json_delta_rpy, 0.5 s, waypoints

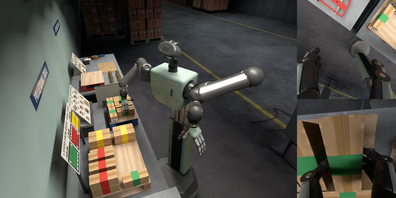R 50 -612 162, 0 0 -100, 48 88 0, 67, tips 0 -44 145, 23 40 147, 0 40 147, -23 40 147. L 331 352 552, 0 0 -100, 0 -100 0, 126, tips 0 76 145, 23 -74 147, 0 -74 147, -23 -74 147. Base. Camera 1024 720 1364, -59 -59 -55, -69 72 -3

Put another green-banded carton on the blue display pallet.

{"right": {"position": {"x": 0.5, "y": -0.4, "z": -6.7}, "rotation": {"roll": -0.1, "pitch": 0.0, "yaw": 0.0}, "grip": 0.41, "thumb": {"thumb_x": 0.0, "thumb_y": 21.2, "thumb_z": -3.1}, "index": {"index_x": 0.0, "index_y": -12.0, "index_z": -1.3}, "middle": {"middle_x": 0.0, "middle_y": -11.1, "middle_z": -1.2}, "ring": {"ring_x": 0.0, "ring_y": -12.0, "ring_z": -1.3}}, "left": {"position": {"x": -0.2, "y": 1.0, "z": -0.2}, "rotation": {"roll": -0.1, "pitch": 0.0, "yaw": 0.0}}, "base": {"forward": -0.1, "left": -0.1, "turn_left": 0.0}}
